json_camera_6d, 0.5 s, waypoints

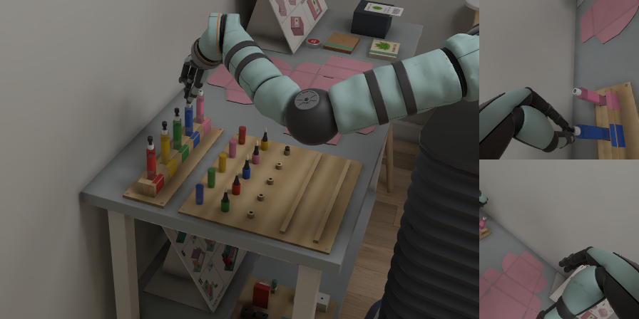R 286 -488 1366, -5 83 56, -87 -31 39, 81, tips 13 -10 103, 18 89 104, 3 90 105. L -109 -137 1341, -28 85 44, 42 52 -74, 1, tips 12 -28 105, 14 -46 106, 5 -36 58. Base. Camera 765, 5 -83 -56
{"right": {"position": [0.286, -0.488, 1.366], "rotation": [-0.496, 0.463, -0.735, -0.867, -0.312, 0.389], "gripper": 0.081, "thumb": [0.013, -0.010, 0.103], "index": [0.018, 0.089, 0.104], "middle": [0.003, 0.090, 0.105]}, "left": {"position": [-0.109, -0.137, 1.341], "rotation": [0.862, 0.026, 0.507, 0.420, 0.524, -0.741], "gripper": 0.001, "thumb": [0.012, -0.028, 0.105], "index": [0.014, -0.046, 0.106], "middle": [0.005, -0.036, 0.058]}, "base": [0.000, 0.000, 0.000]}

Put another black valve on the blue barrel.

{"right": {"position": [0.285, -0.488, 1.366], "rotation": [-0.496, 0.463, -0.734, -0.867, -0.313, 0.388], "gripper": 0.081, "thumb": [0.013, -0.010, 0.103], "index": [0.018, 0.089, 0.104], "middle": [0.003, 0.090, 0.105]}, "left": {"position": [-0.109, -0.139, 1.340], "rotation": [0.862, 0.025, 0.506, 0.420, 0.523, -0.742], "gripper": 0.000, "thumb": [0.013, -0.033, 0.104], "index": [0.015, -0.040, 0.104], "middle": [0.005, -0.036, 0.058]}, "base": [0.000, 0.000, 0.000]}
